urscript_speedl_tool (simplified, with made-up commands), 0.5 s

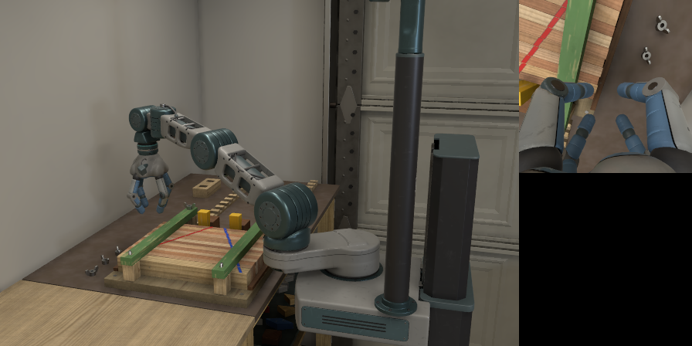R -327 550 1599, 1 100 0, -70 1 71, 56, tips 0 -37 157, 37 0 158, 0 38 157, -37 0 157. Base. Camera 679, 0 27 96, 100 1 0

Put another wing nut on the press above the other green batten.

speedl(in_tool([0.169, 0.033, 0.098, 0.01, 0.00, -0.61]), a=5)
rq_move(166)
set_thumb([0.000, 0.000, 0.000])
set_index([0.000, 0.000, 0.000])
set_middle([0.000, 0.000, 0.000])
set_ring([0.000, 0.000, 0.000])
set_base([0.000, 0.000, 0.000])
